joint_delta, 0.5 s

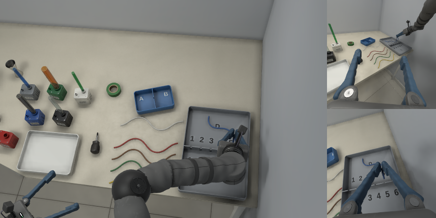R joints 99 -11 122 93 -24 -60 98, 672 -523 108, 72 -18 -67, -25 -97 0, 2. L joints 32 59 -52 141 33 -35 -133, 463 56 219, 62 -75 -23, -77 -63 -1, 124. Camera 185 -345 1315, 45 6 -89, -2 -100 -8

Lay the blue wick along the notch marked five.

R463498528568598455435498
